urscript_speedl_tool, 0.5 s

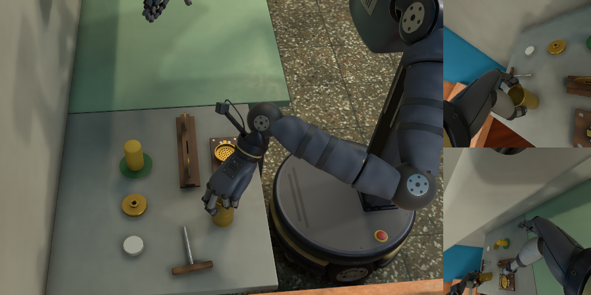R -128 804 1088, 3 29 -96, -92 38 8, 96, tips 15 -12 123, 21 106 124, 4 106 125, -13 107 122, -28 104 102. L 15 976 627, 0 100 0, 68 -1 73, 44, tips 15 -16 124, 24 -75 125, 6 -75 125, -10 -40 62, -21 -39 56. Camera 1057, 1 78 62, 100 -1 0

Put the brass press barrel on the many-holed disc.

speedl(in_tool([0.000, 0.000, 0.000, 0.00, 0.00, 0.00]), a=5) # right
rq_move(0) # right
set_thumb([0.000, 0.000, 0.000]) # right
set_index([0.000, 0.000, 0.000]) # right
set_middle([0.000, 0.000, 0.000]) # right
set_ring([0.000, 0.000, 0.000]) # right
set_little([0.000, 0.000, 0.000]) # right
speedl(in_tool([0.027, 0.033, -0.061, 0.01, 0.01, -0.05]), a=5) # left
rq_move(177) # left
set_thumb([0.002, 0.000, 0.000]) # left
set_index([0.000, 0.000, 0.000]) # left
set_middle([0.000, 0.000, 0.000]) # left
set_ring([0.000, -0.002, -0.008]) # left
set_little([-0.001, 0.000, -0.003]) # left
